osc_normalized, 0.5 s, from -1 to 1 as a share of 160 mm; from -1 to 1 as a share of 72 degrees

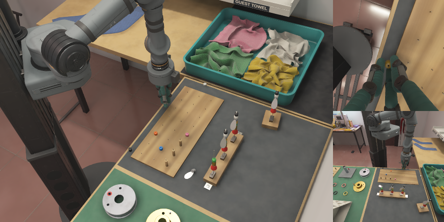R 400 -26 836, 1 0 -100, 98 19 1, 13. Base. Camera 185 -996 1908, 14 64 -75, 95 -31 -9

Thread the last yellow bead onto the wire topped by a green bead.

[0.130, -0.737, 0.349, 0.000, 0.000, 0.000, 0.90, 0.000, 0.000, 0.000]
